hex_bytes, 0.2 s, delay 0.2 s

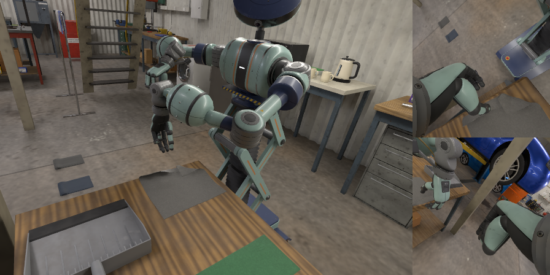R -196 323 995, -11 99 -13, -64 -17 -75, 0, tips 21 44 80, 18 48 125, 6 44 74, -10 40 66. L -104 453 760, 32 82 -48, 47 -57 -67, 44, tips 15 -18 124, 24 -76 125, 6 -76 125, -10 -40 66. Camera 1379, 4 46 89, 100 -9 0

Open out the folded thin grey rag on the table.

800800800800800800FFF8008008008008008008008008008008008007D09A38EF9977F57F87C2800800800800800800800800800800800800
